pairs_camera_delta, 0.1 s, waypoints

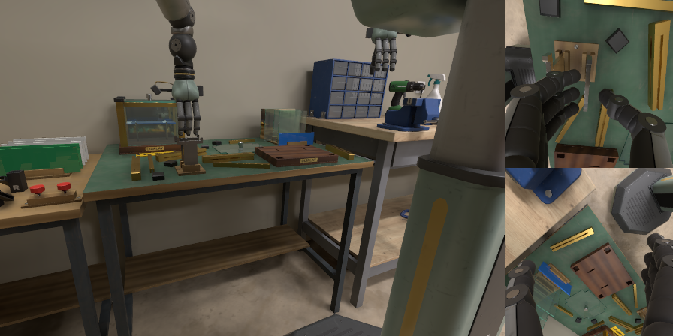R 454 -360 903, -2 96 28, -16 28 -95, 126, tips 0 -75 145, 23 74 147, 0 74 147, -23 74 147. L -205 -122 784, -2 96 29, -40 -27 87, 22, tips 0 21 145, 23 -19 147, 0 -19 147, -23 -19 147. Base. Camera 1027, 3 -96 -29

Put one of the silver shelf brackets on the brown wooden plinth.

R: position x=+0 y=+0 z=+0 rotation rx=-0.5 ry=-0.1 rz=+0.6 | L: position x=+0 y=+19 z=+4 rotation rx=-0.1 ry=-0.8 rz=+0.4 grip=+1 thumb thumb_x=+0 thumb_y=+0 thumb_z=+0 index index_x=+0 index_y=+0 index_z=+0 middle middle_x=+0 middle_y=+0 middle_z=+0 ring ring_x=+0 ring_y=+0 ring_z=+0 | base forward=+0 left=+0 turn_left=+0.0
